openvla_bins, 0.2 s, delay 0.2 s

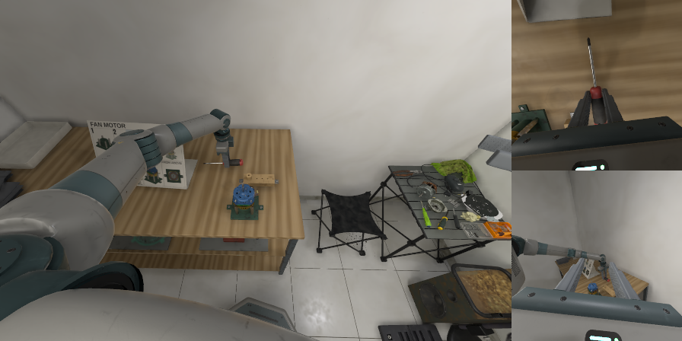R 387 -31 319, -81 -40 43, 58 -44 69, 60. L -143 -40 993, 1 63 78, 1 -78 63, 28. Base. Head 16 51. Camera 1643, 0 -63 -77

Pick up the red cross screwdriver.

106 127 158 134 131 108 119 151 131 97 128 143 130 0 128 128 128 128 128
